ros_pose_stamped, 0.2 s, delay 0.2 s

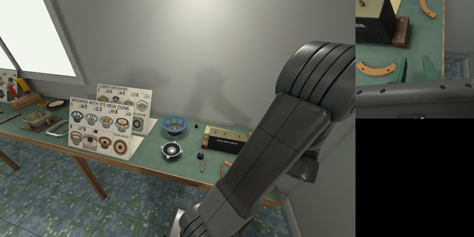R 464 -221 83, 69 18 -71, 25 -97 0, 30. Base. Camera -86 28 647, 76 27 -59, 34 -94 0
pose: {position: {x: 0.4637, y: -0.2213, z: 0.0826}, orientation: {x: -0.916, y: -0.116, z: -0.380, w: 0.048}}
gripper: {position: 0.0296}
base: {forward: 0.0000, left: 0.0000, turn_left: 0.000}

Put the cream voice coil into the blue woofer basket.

pose: {position: {x: 0.3912, y: -0.2254, z: 0.1001}, orientation: {x: -0.917, y: -0.116, z: -0.379, w: 0.049}}
gripper: {position: 0.0596}
base: {forward: -0.0001, left: 0.0000, turn_left: 0.000}
